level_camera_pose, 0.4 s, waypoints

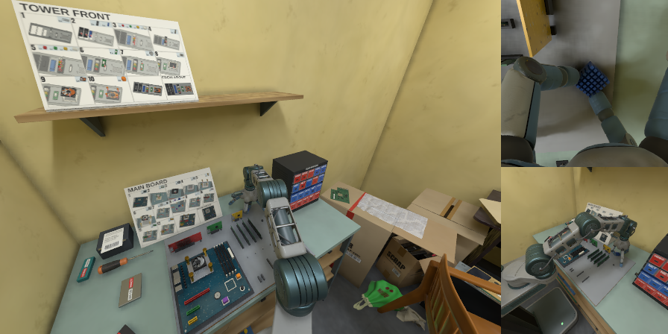R -15 710 761, -7 100 2, 29 0 96, 23, tips 0 -21 156, 115 0 145, 0 21 157, -116 0 145. Base. Camera 740, 0 48 88, 100 0 0
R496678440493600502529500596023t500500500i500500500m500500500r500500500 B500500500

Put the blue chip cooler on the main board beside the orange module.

R496672440493600502529500596009t500520490i489500507m500466478r511500508
